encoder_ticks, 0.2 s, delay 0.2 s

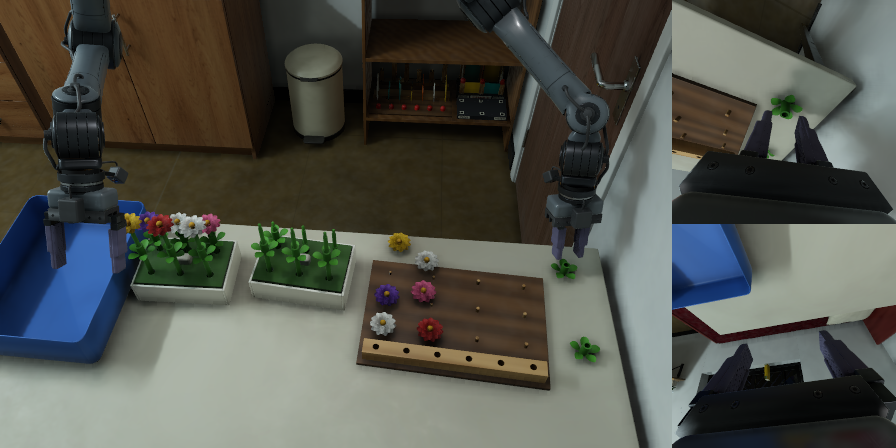R joints -13 19 -13 121 -8 -71 29, 450 -220 1042, 57 0 -82, 0 100 0, 94. L joints -31 28 36 69 -44 -22 25, 181 630 822, 33 7 -94, -21 98 0, 34. Torso joints 639. Base. Camera 964 294 1787, -64 -12 -76, -12 99 -5
1900,2261,1903,3430,1959,1243,2383,94,1692,2370,2463,2829,1542,1799,2335,34,639,0,0,2048

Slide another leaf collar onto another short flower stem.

1900,2260,1904,3430,1958,1243,2382,94,1708,2373,2450,2804,1554,1804,2323,34,639,0,0,2048
